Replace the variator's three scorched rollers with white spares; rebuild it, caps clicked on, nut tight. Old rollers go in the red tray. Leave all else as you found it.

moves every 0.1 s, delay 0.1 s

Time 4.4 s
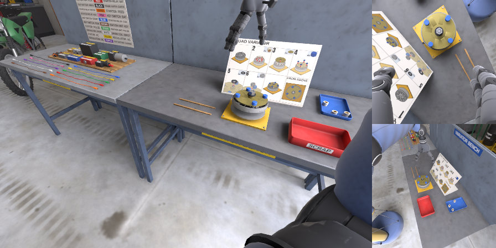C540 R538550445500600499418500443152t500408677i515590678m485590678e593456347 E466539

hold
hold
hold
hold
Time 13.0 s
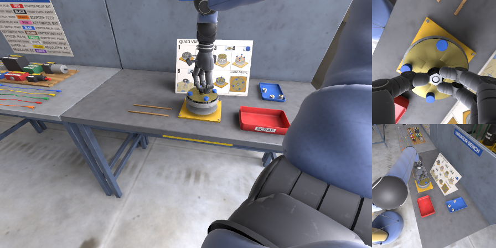C540 R520596425500600500466500594014t500481659i515519660m485517661e608481364 E457539

Rt500499500m500494499
Rm500493499
hold
Rm500493498
Rm500492498
Rt500507496i500495497m500492495
Rt500514492i500489495m500487492
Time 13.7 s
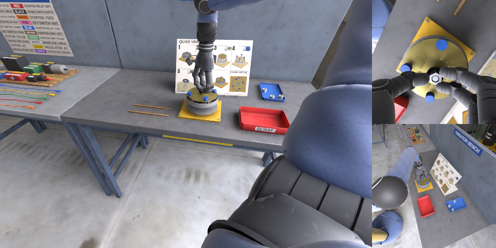C540 R520596425500600500466500594014t500480659i515519660m485514662e608481364 E457539

Rt500519489i500485492m500482488
Rt500517490i500486493
R499498497500499501500i500485493m500481489
R499498497500496500500
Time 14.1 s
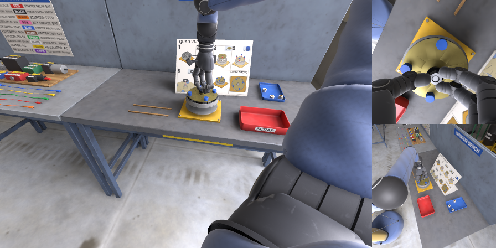C540 R520596425500600500466500594010t500483658i515518659m485514662e608481364 E457539

R499499498500492500500
R499499498500487500500m500481488
R499499498500481500500
R500499498499472499500
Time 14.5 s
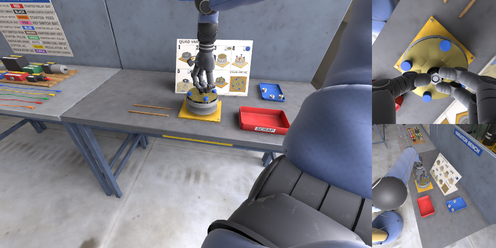C539 R520596425500600501453499588010t500483658i515518660m485514662e608481364 E457539

R500499498499463499500
R499499498500457499500e492489496
R500499498500453500500
R499499498500451499500
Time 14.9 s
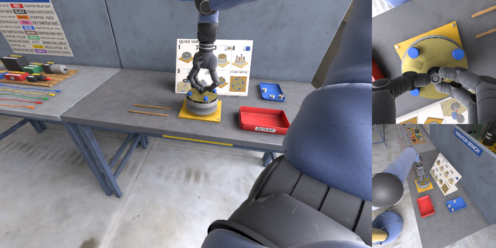C540 R520596425500600501412499548010t500483658i515518659m485514662e606477362 E457539

R499499498500451499500
R499499498500451499500e487486496
R499499498500451499500
R499499498501452499500
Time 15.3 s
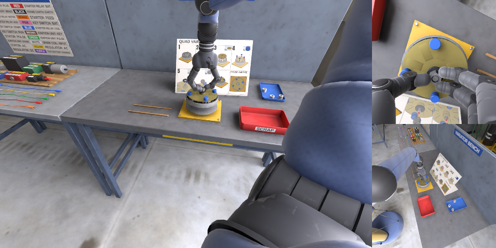C540 R520596426499600500403499476010t500483658i515517659m485513662e602471359 E457539

R499499498501451499500
R499499498501451499500
R499499498501451499500e484486496
R499499498501451499500
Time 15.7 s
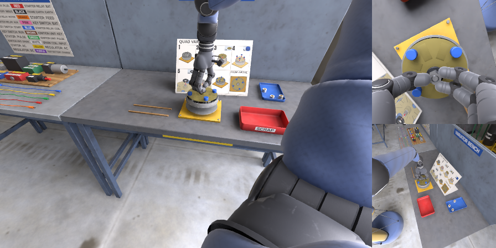C539 R520596426499600500452499412010t500483658i515517659m485513662e595463355 E457539

R498499498501451499500
R498499498501450499500
R498499498501449500500e482487494
R498499498501449500500
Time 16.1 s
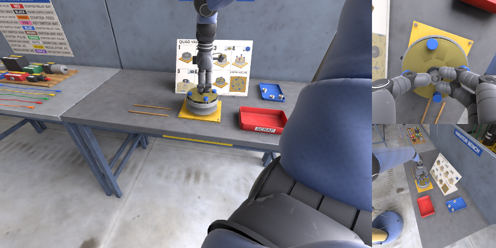C539 R520596426500600499516499401010t500483658i515517659m485513662e590458354 E457539

R498499497501449500500
R499500497501449500500
R499500497502450500500
R499500497502450500500
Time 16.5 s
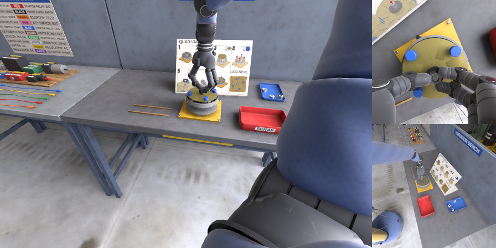C539 R519596426500600499580499440010t500483658i515517659m485513662e582452350 E457539

R499500497501449500500
R499500497501451501500
R499500497501453501500e497498500
R499500497500454501500e502503503
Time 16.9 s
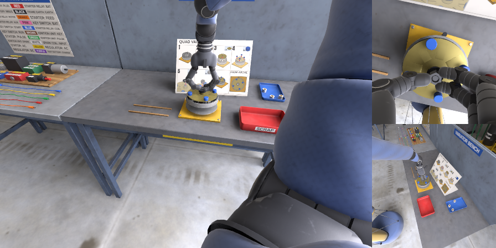C539 R520596426500600500599500511010t500483658i515518659m485513662e575447346 E457539

R499500497500453500500e504504504
R499500497501455500500e506505504
R499500497500462501500e514509508
R499500497500470501500e521514511
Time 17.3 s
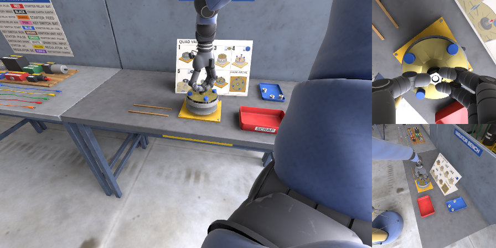C539 R520596425501600501570499572010t500483658i515518660m485513662e575446346 E457539

R499500497500483501500
Re508508507
hold
hold
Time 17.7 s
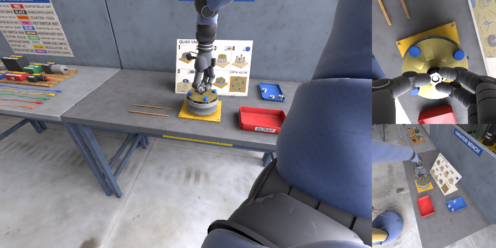C539 R520596425500600501553499585010t500483658i515518660m485514662e579449347 E457539

Rt500513493i500488494m500485491e506508507
R498500498499501501500t500505498i500495498m500494497e511512509
R498500498499504501500t500499500i500501500m500501500e513514511
R498500498500508500500t500498500i500502500m500502500e516516512
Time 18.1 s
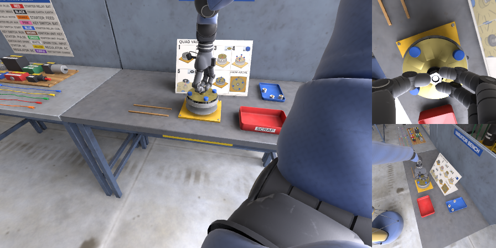C539 R520596425500600500555500584011t500483658i515518660m485514662e583452349 E457539

R498500499500518500500t500496500i500503500m500503500e521520515
R498500499500529501500t500495500i500504500m500503500
R499500499500539501500t500494500i500507500m500510498
R499499499500546500500i500507500
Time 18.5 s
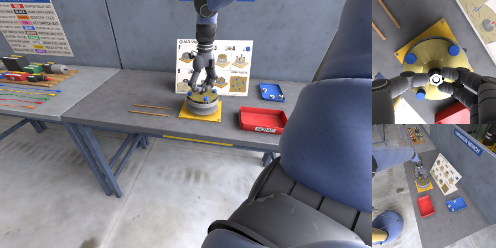C539 R519597425500600500583500555021t500477658i515523660m485520661e591458353 E457539

R500499499499550500500i500502500m500508498
R500498500500550501500i500498500m500502499
R500499500500549500500t500500501m500498500
R500498500500549500500
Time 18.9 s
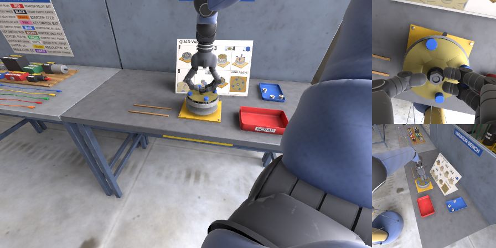C539 R519597426499600500600501491028t500475658i515525660m485526660e596463356 E457539

R499498500500548500500
R500499499500549500500
R501499499500549500500
R501498499500549500500
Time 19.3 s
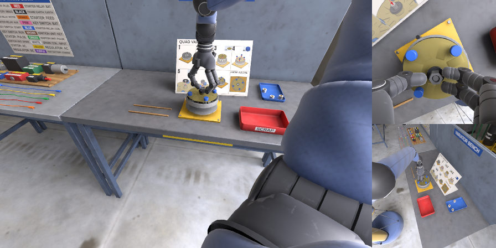C539 R519597426500600500567500426026t500475659i515523660m485524660e600470359 E457539

R501498499500549500500
R501499499499549500500
R501499499499548501500
R501499499500547500500
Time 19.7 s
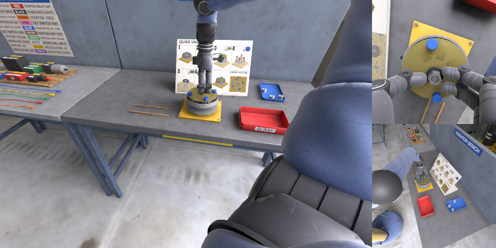C539 R520597426500600500498500400026t500475659i515523660m485524660e604476362 E457539

R501498499500547500500
R501498498500548500500
R501499497500547500500
R500498497500546500500
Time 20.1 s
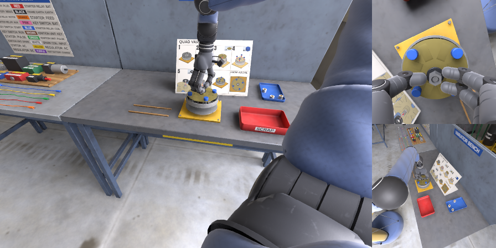C539 R520597426500600500432500427026t500475659i515523660m485524660e608482365 E457539

R501498498499547500500
R500498498499547500500
R500499497500547500500
R500499497500547500500
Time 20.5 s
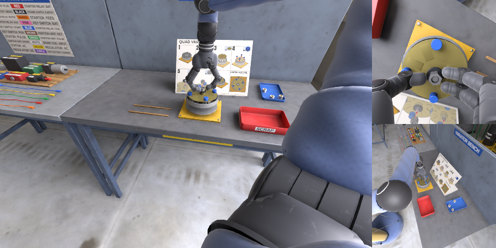C539 R520597426500600500400500499026t500475659i515523660m485524660e611487367 E457539

R500498497500547501500
R499499497500546501500
R499499498500544500500e500504503
R499498498500542500500e494490497
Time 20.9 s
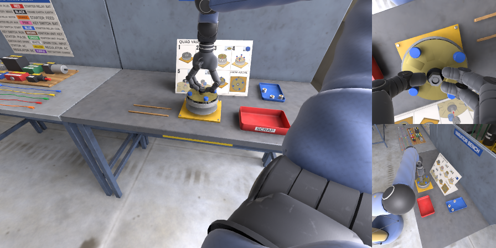C539 R520597425499600500418499557026t500475659i515523660m485524660e612491368 E457539

R499497498500535500500e491480492
R499497497500527500500e490479491
R500498498500515501500e494488495
R500499499500505501500
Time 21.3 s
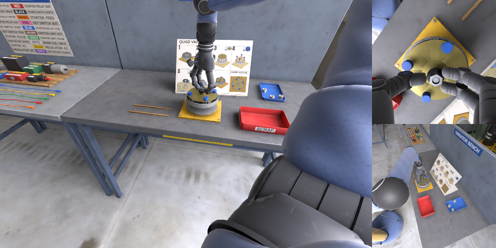C539 R520596425501600500454500589026t500475659i515523660m485524660e609483365 E457539

hold
hold
R500498499500500500500t500503500i500496501m500496500
Rt500504500m500495500
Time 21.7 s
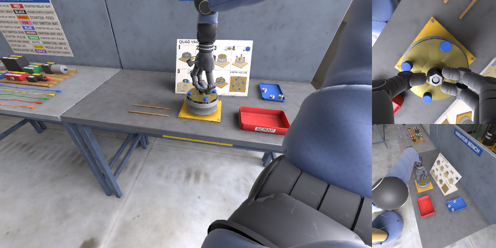C539 R520597425500600500456500590025t500476659i515523660m485523660e608482364 E457539

Rt500504500i500495500m500495500
R500499499t500504500i500495500m500495500
R500499499500498500500i500495500m500495500
R500499498500495500500t500503500i500495500m500495500
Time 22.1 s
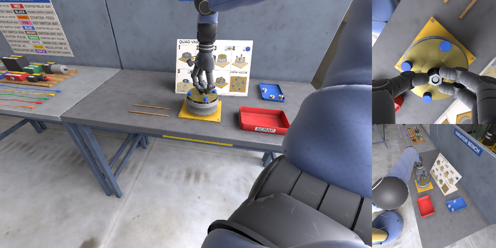C539 R520597425500600500456500590015t500480659i515518660m485518660e608482365 E457539

R500498498501491500500t500499500i500500499m500495500
R500498498501485500500i500501499m500494499
R501498498500475500500m500494499
R501498499500465500500m500494499
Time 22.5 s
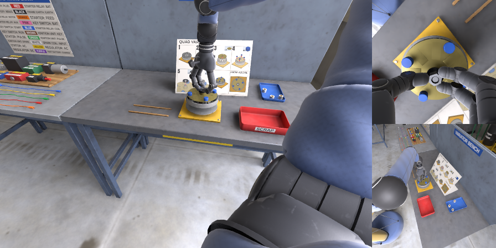C540 R520597425500600500439500580014t500480659i515517660m485515661e608481364 E457539

R500498498500458499500m500494499
R500498498501453499500m500494499
R500499498501452500500m500493499
R501499498500452500500t500503499i500499500m500497498e492489495
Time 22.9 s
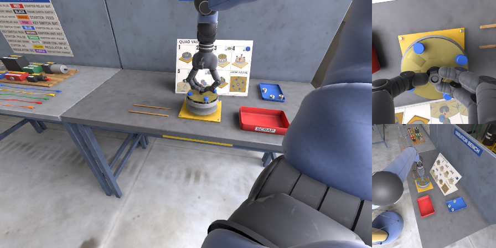C540 R520597426500600500404500527014t500479659i515518660m485513662e605477362 E457539

R501499498500452500500t500507497i500496499m500495497
R500499498501451500500t500510495i500493497m500492495
R500498499501451500500t500511494i500492496m500490494
R500498499501452499500
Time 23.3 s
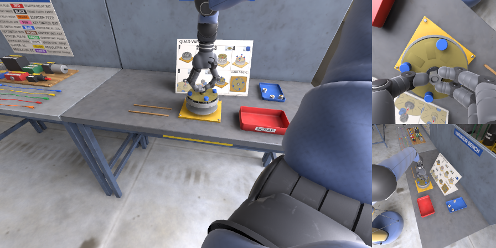C540 R520597426499600500411499455011t500481659i515516660m485512661e602471359 E457539

R500498499501452499500i500492496m500490495
R500498499501451500500e487486494
R500498499501451500500
R500498499501450500500
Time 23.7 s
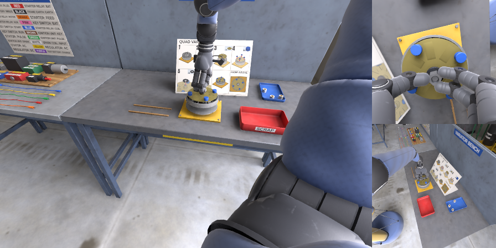C539 R520597426500600500463500407011t500481659i515517660m485512660e596464356 E457539

R499498499501450500500
R499498499501450500500
R499498499501450500500
R499498498501450500500
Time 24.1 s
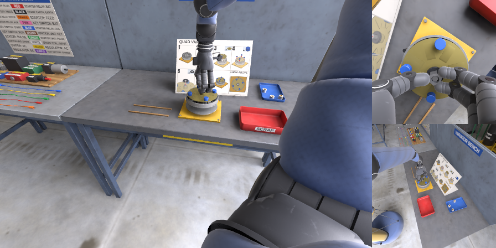C539 R520597426500600500538500407011t500481659i515517660m485512660e590458353 E457539

R499498498501449500500e482487494
R499498498500451500500
R499498498500451500500
R499498498501450501500
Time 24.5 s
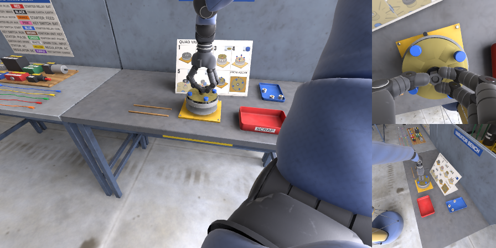C539 R519597426501600500592499460010t500481658i515517660m485512660e582452350 E457539

R499498498501451501500
R500498498500452500500
R499498498500453500500e494499500
R499498498500452500500e503503503
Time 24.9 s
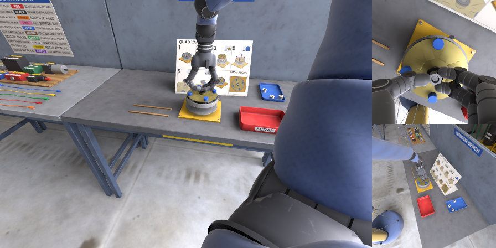C539 R520597425501600500594499533010t500482658i515517660m485512660e574446346 E457539

R500498498500455500500t500510495i500490496e507506505
R499498498500464500500e513510508
R499498498500474500500e517513510
R499498498500487500500
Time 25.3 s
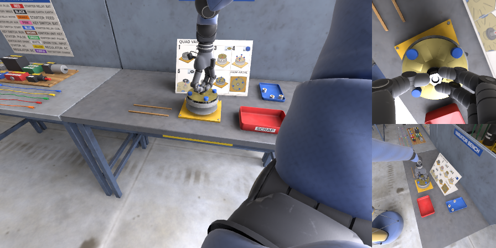C539 R520596425500600501559499581010t500482659i515517660m485512660e577448346 E457539

R498498498499496500500
hold
hold
R498499498500501500500t500506497i500493497m500494497e506507507
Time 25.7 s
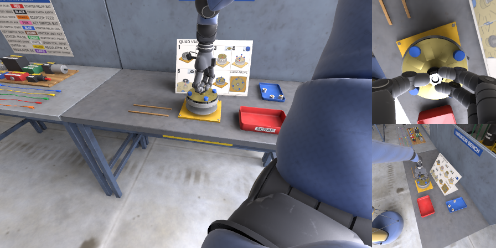C539 R520596425500600500552500585010t500482659i515517660m485512661e580449347 E457539

R498499498500502500500t500502499i500498499m500498499e511511509
R498499498500504500500t500499500i500501500m500501500e512512510
R498499498500508500500t500497500i500503500m500502500e513514512
R498499499499518500500t500496500i500504500m500503500e518519514
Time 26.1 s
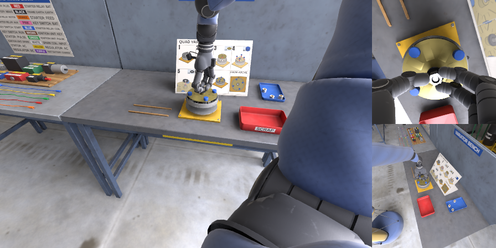C539 R520596425500600501556500583013t500481659i515518660m485514661e584452349 E457539

R498499500499529500500t500495500i500506500m500506499
R499499500500540500500t500496500i500507500m500510499
R499498499500546500500i500505500m500510499
R500498499500548500500i500501500m500506500
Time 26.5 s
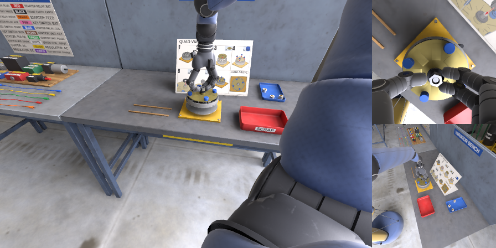C539 R519596425500600500592500539026t500476659i515525660m485524660e592460354 E457539

R500498500500549500500m500501500
R500499500500548500500i500498500m500498500
R499498500500548500500
R500498499499549500500
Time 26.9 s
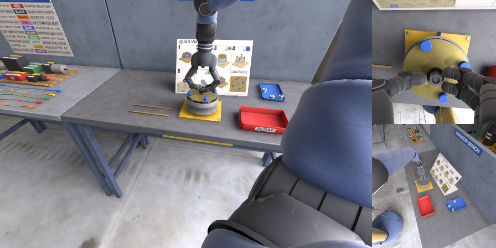C539 R519596426500600501594500466027t500475659i515524660m485524660e597466357 E457539

R501498499499548500500
R501499499500548500500
R500499499500548500500
R501499499500548500500
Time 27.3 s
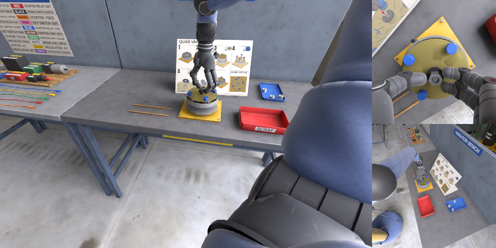C539 R520596426500600500555500416026t500475659i515524660m485524660e601471360 E457539

R501498499500548500500
R501498499500548500500
R501498499500549500500
R501499498500548500500
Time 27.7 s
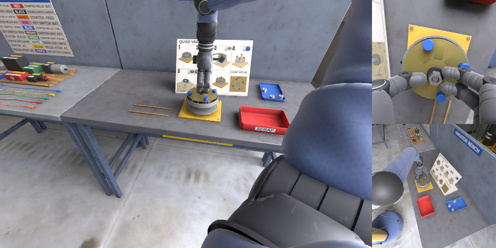C539 R520596426500600500483500401026t500475659i515524660m485524660e605477362 E457539

R501499498500548500500
R501499498499548500500
R500498498499548501500
R500498497500548500500
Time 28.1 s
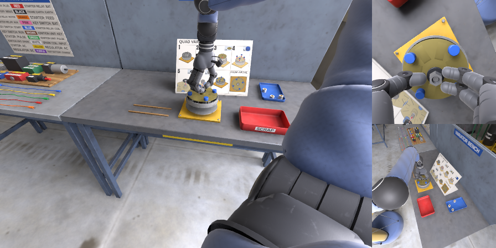C539 R520596426500600500422500438026t500475659i515524660m485524660e608482365 E457539

R501499497500548500500
R500499497500547500500
R500499497500547500500
R499498497500546500500
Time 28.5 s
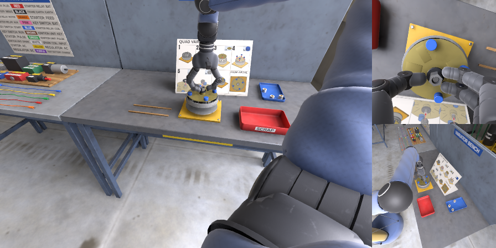C539 R521596426500600500400500506026t500475659i515524660m485524660e611487367 E457539

R499498497500546501500
R499498498500545501500e502506503
R500498498499543500500e496494499
R499498498499541500500e495492498
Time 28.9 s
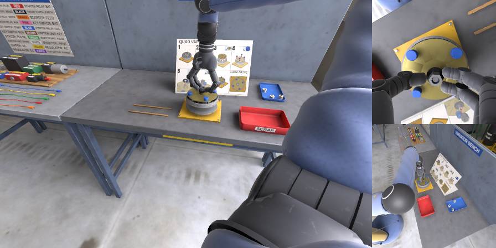C540 R520597425500600500428500569026t500475659i515524660m485524660e612490368 E457539

R498498498500534500500e495488495
R500498498500526500500e493483493
R500498498501514501500
hold
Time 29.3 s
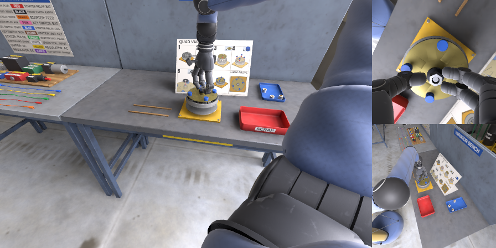C539 R520596425500600500467500594026t500475659i515524660m485524660e609483365 E457539

R500499499500500500500
hold
hold
Rt500504500i500495500m500495500
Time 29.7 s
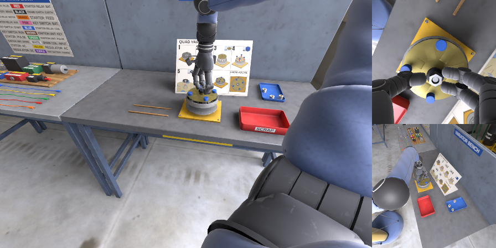C540 R520597425500600500468500595026t500475659i515524660m485524660e609483365 E457539

R500498499500499500500
R500498499500498500500t500504500i500495500m500495500
Rt500504500i500495500m500495500
R500498498500498500500i500495500m500495500
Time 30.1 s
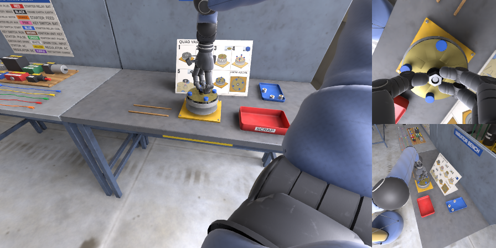C539 R520596425500600500466500594017t500479659i515519660m485519660e609483365 E457539

R500498498500496500500t500503500i500495500m500501500
R500498498500491500500t500499500i500499500m500499500e499498499
R500498498501485500500t500503498i500498499m500496498
R501498499501475500500t500506496i500496497m500493497
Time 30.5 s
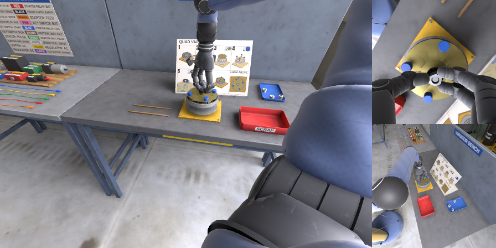C540 R520596425500600500457500590014t500480659i515516661m485518661e608482365 E457539

R501498499500465500500t500507496i500495497m500492497
R501498499500458500500t500507496i500494497m500493497
R501498499500454500500t500508495i500493496m500492496
R500498499501453500500
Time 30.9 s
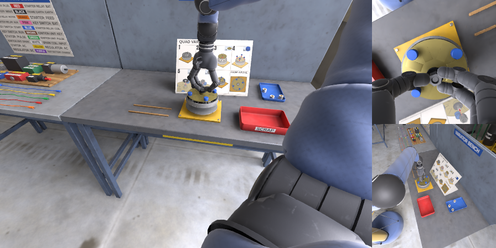C540 R520596425500600500415500553012t500482658i515515660m485517660e607479363 E457539

R500498500501454499500t500509496i500491496m500490496e490487495
R500497500501453499500i500492496
R500498500500452499500
R500498500500451499500
